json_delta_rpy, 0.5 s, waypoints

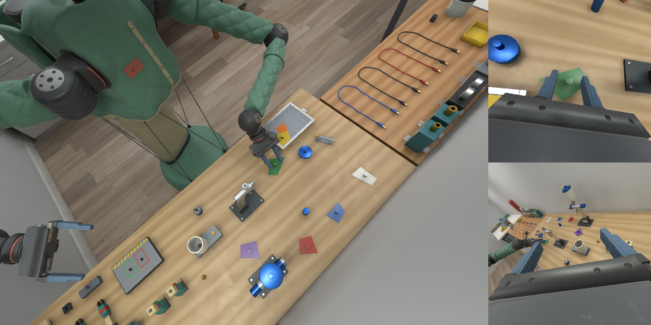R 389 -595 350, 87 36 -33, 28 -92 -27, 110. L 686 -65 31, 62 -31 -72, -45 -89 0, 44. Base. Camera 829 -409 911, -27 31 -91, 90 43 -12

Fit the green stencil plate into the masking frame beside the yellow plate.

{"right": {"position": {"x": 0.3, "y": -0.3, "z": -0.3}}, "left": {"position": {"x": 0.8, "y": 0.2, "z": -7.2}, "rotation": {"roll": 0.1, "pitch": 0.1, "yaw": 0.0}, "grip": 0.03}}
